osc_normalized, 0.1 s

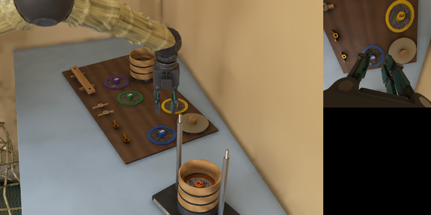R 775 -113 116, -2 1 -100, 100 -4 -2, 37. Base. Camera 693 -1276 942, 5 81 -58, 100 -6 0

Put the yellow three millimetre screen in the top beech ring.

[0.049, 0.136, -0.032, -0.003, -0.001, -0.055, 0.35, 0.000, 0.000, 0.000]
